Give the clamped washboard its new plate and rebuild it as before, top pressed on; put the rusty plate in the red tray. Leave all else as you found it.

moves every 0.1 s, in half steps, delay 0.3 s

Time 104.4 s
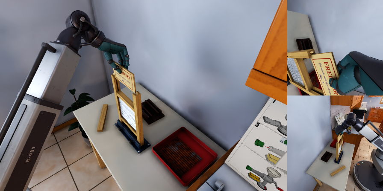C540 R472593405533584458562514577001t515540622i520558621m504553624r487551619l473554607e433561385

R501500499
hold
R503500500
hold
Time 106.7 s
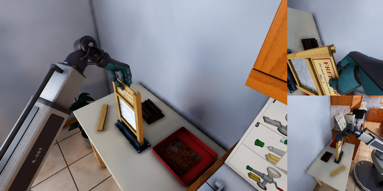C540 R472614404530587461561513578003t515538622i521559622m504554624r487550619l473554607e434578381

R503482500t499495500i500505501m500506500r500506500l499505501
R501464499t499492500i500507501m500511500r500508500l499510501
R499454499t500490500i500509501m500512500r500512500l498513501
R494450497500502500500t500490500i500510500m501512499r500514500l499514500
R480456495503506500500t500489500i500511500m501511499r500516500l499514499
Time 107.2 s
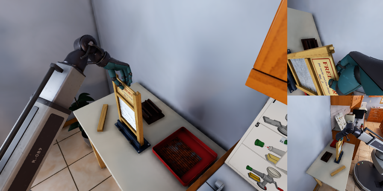C540 R472613404530587461561514578006t516537622i521560622m503555624r487552619l473556607e434577381

R459470491506510500500t500489500i500511500m500511500r500513500l500513498
R435490487510516501500t500488500i500511500m500511500r500513500l501512498
R416510489511524503500t500489500i500510500m500510500r500511500l501510498
R415534499514528503500t500493500i500506500
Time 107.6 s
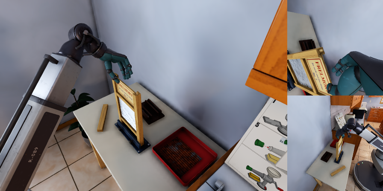C540 R471603403530587461562513577030t515526622i521572623m504570623r487567619l471572608e432568381

R421554510516530504500i500502500l500502499
R435572521517532505500i500499500l500499500
R451582531517532505500
R465586536516532504500l500499501
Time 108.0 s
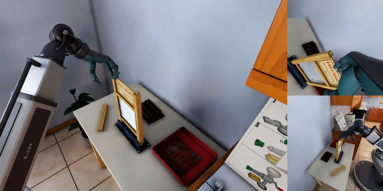C540 R453604401523591466574506567059t515511622i521586623m504584623r487584619l472587605e417570379

R474586539517532502500
R478588543518532504500
R481588543518532504500
R484588543518530504500
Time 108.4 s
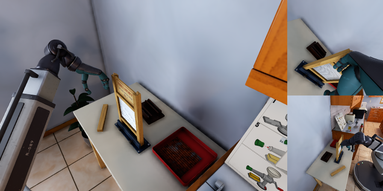C540 R441619407514595472587502550060t515510622i521585623m504585623r487585619l472586605e407585384

R487590546517528502500l500501500
R487592546516528504500
R487592546516526504500
R485590544514524502500
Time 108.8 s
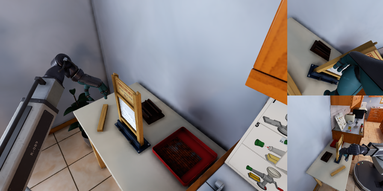C540 R435641418506599484597498525060t515510622i521585623m504585623r487585619l472586605e403601393

R484590543511522503500
R484588537510516501500
R485584527507512501500
R490564516506508503500
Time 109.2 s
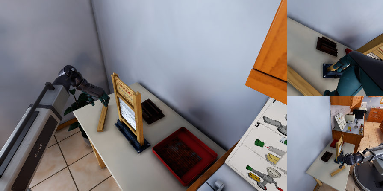C540 R431662428502600494600499504060t515510622i521585623m504585623r487585619l472587605e400617402

R496542507504506501500
R500520503
hold
hold
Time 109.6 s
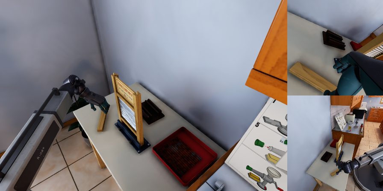C540 R428678435500600499600500495060t515510622i521585623m504585623r487585619l472587605e398632408

hold
R501500499
hold
R501500499
hold
R501498499
hold
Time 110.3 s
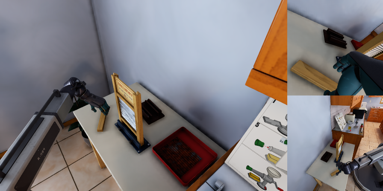C540 R427682435500600500600500493060t515510622i521585623m504585623r487585619l472587605e397634409

hold
R503514500t500504500i500498500m500496500r500496500l500497501
R503530500t500505500i500496500m500495500r500495500l500496501
R503542500t500505500m500495500r500495500l500495501
R503546500i500497500m500495500r500495500l500496501
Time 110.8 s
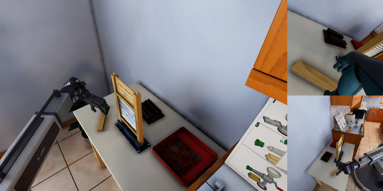C540 R427682435500600500600500493060t515510622i521585623m504585623r487585619l472587605e397634408

R501540499i500497500m500495500r500495500l500499500
R501528501t500501500i500497500m500495500r500495500l500499500
R501514501t500502500i500497500m500495500r500495500l500498500
Rt500503500i500497500m500495500r500495500l500499500
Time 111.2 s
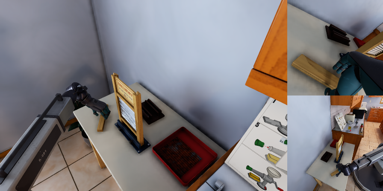C540 R428691435500600500600500493050t515515622i521581623m504578623r487579619l472581606e397641408

Rt500504500i500496500m500495500r500495500l500497501
R501500499i500494500m500495500r500495500l500494501
Rt500505500i500493500m500495500r500495500l500491501
Rt500505500i500493500m500495500r500495500l500490501
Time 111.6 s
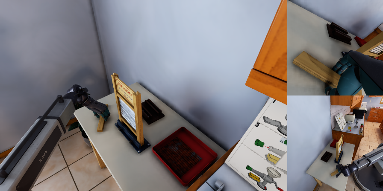C540 R428694435500600500600500493043t515517622i521578623m504573623r487573619l472580606e397644409

Rt500505500i500493500m500495500r500495500l500492500
Rt500501500i500493500m500499500r500501500
Ri500493499r500501500l500499500
Ri500493499l500497500
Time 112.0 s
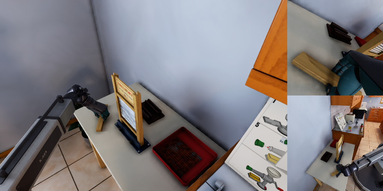C540 R427694435500600500600500493032t515521623i521569623m504567623r487568620l472570608e397644408

Rt500511497i500496499m500496499r500499500l500494500
Rt501521494i499493498m500494498r500497499
Rt502526492i499489498m500493498
Ri499487497r500497499
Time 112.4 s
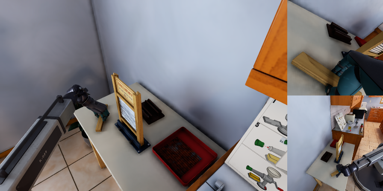C540 R427694435500600500600500493030t515520623i521564623m504566623r487568620l472566608e397644408

Rt502523493m500492497
hold
hold
R503480500
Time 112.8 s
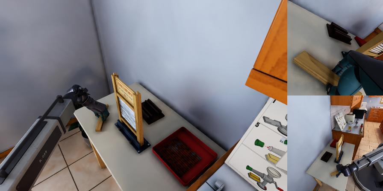C540 R427694435500600500600500493027t515523622i521564623m504566623r487567619l473561608e397644408

R504456498
R507430490500496500500
R511412483500490500500
R518404470499488501500
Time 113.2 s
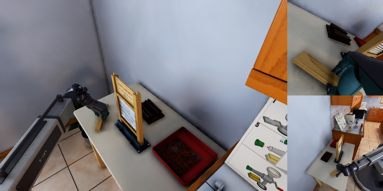C540 R428691435500600500600500493027t515523622i521564623m503565623r487566619l473561608e397643408

R523404458500486500500
R527408451500482500500
R530410448500480500500
R530412448500480500500
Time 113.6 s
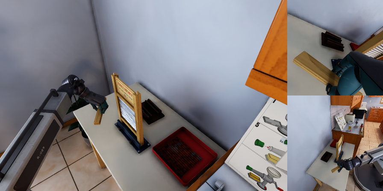C540 R430672430500600500600500500027t515523622i521564623m503565623r487566619l473561608e399628403

R529412450500478500500
R531410450500478500500
R531410453499478501500
R534408453500476500500
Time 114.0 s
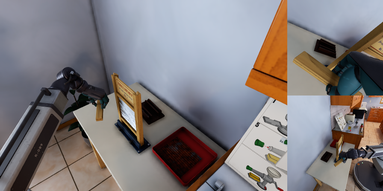C540 R436652419500600501599500515027t515523622i521564623m503565623r487566619l473561608e404612389

R536410454500476500500
R539412457500478500500
R543412458500478500500
R549412461500480500500
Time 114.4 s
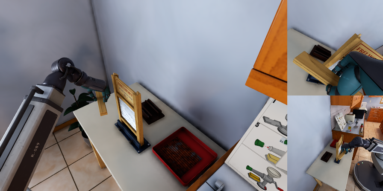C540 R442634409500600501595500531027t515523622i521564623m503565623r487566619l473561608e411596375

R554414466500480500500
R565424479500482500500
R575436494500484500500
R581456511500488500500
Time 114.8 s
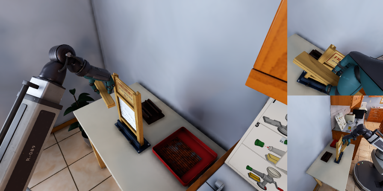C540 R450615400500600501589500546027t515523622i521564623m503565623r487566619l473561608e420580365

R580476524499492499500
R561492525499494499500
R540502522500496500500
R522504512t500523493r501499500
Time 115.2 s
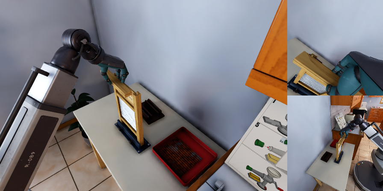C540 R465601398499600501582500557027t515523622i521564623m503565623r487566619l473561608e435567363

hold
hold
hold
hold
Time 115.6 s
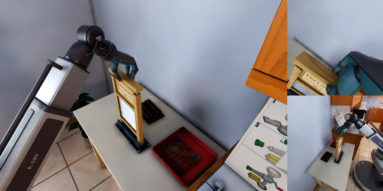C540 R475600402500600500580500560027t515523622i521564623m503565623r487566619l473561608e444565367

hold
R501500501
R503500503
hold
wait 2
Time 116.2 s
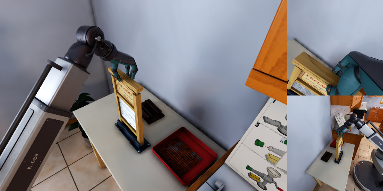C540 R475600402500600500580500559027t514523622i521564623m503565623r488567619l473561608e444565367

Rt502523493m501492497r499498500
R500504500500502500500
hold
R501504501503504500500
R503506500
R503508500500502500500
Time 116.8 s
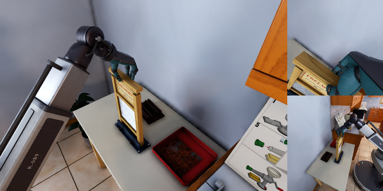C540 R475600402500600500581500559027t515523622i521564623m504565623r487566620l473561608e444566367

R503510500500502500500
R501510501
R501510501
R503510500
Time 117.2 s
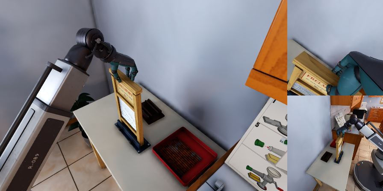C540 R475602402500600501582499557027t515523622i521564623m504565623r487566620l473561608e443567367

hold
R503502500
Rr501497499
hold
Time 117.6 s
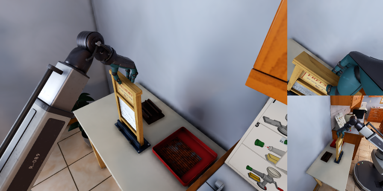C540 R475604402500600502582499557027t515522622i521564623m504565623r487566620l473561608e443569367

hold
R501504499t504537485i499480494m501488496r500496499
R501508499t507551470i499470488m501483492r500494498
R503510500t508553468i499469487m501482492r500493498
R503514500t508553467i499467486m500481491l500498500
R501516501m500481492
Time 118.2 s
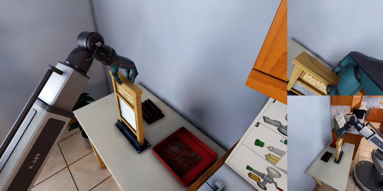C540 R475604402500600502582499557027t515523622i521563623m504565623r487566619l473561608e443570367

R503520503
Rt509553466m501482492r501493498l501496499
hold
hold
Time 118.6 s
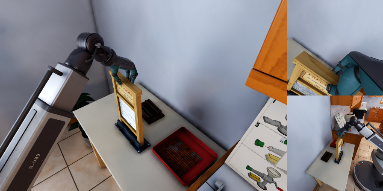C540 R475605402501600502582498557025t515524622i521564623m504565623r487566619l472560608e443570367

R501512501t508553466l500498500
R501506501
R501502501
R501498501l500497499
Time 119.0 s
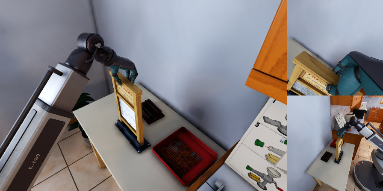C540 R475605402501600502582499557025t515524622i521563623m505565623r487566619l473560608e443571367

hold
R501498501
Rl500501500
hold
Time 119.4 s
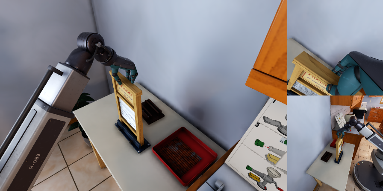C540 R475605402500600501582499557025t515524622i521563623m505565623r487566619l473560608e443570367

Rt506545477i499475491m499486494r501495499
Rt501516495i500491498m500495498r500498500
R503496503t500499500i499500500m501500500r500501500l500499500
Ri499501500m501501500l499500500
Rr500501500l500501500
Rt500501499i500501500m500501500r500501500l500502500
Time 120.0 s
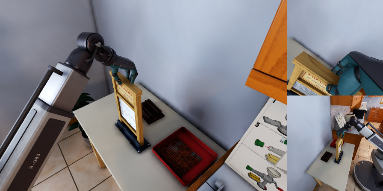C540 R475605402500600502582499557026t515523622i523564623m504565623r488566620l473558607e443570367

R503498500t501499499i500503500m500503500r500503500l500503500
R503484500t501497499i500507500m500506500r500507500l499510501
R501466499t501496500i500509500m499509500r500510500l499513501
R500444492t500496500i500510500m499510500r500511500l500514500
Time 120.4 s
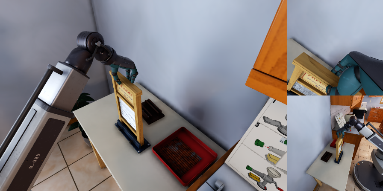C540 R475604403500600502582499557031t515520622i521566623m505567623r487568619l473559607e443569367

R497428483499498501500t500495500i500510499m499511499r500511500l500513499
R489426471497494500500t500495500i500508499m499508499r500509500l501510498
R486434462497494500500r500504500l500508498
R488450466499494501500t499499500m500501500l500505499
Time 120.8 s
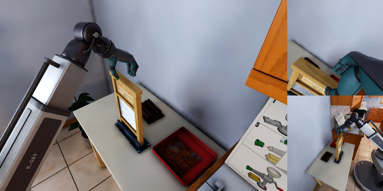C540 R474597402500600502582499557044t516517622i521575623m505576623r487578620l472572608e443563366

R492468479r500498500
R498486490
hold
hold
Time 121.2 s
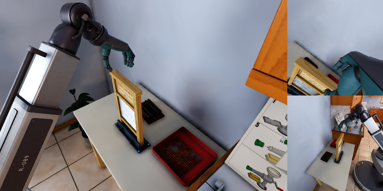C540 R471582394500600500580500560056t515512622i521583622m504583622r487585620l473584606e441550361

hold
hold
hold
hold
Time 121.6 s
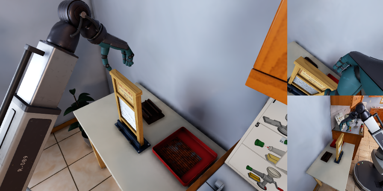C540 R471580393500600500580500560055t515513622i521583622m504583623r487584620l472584606e441549360

hold
hold
hold
hold
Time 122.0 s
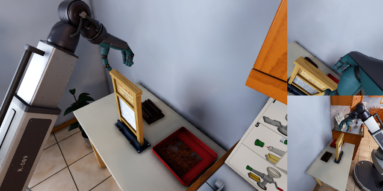C540 R471580393500600500580500560055t515513622i521583622m504583623r487584620l472584606e441549360

done
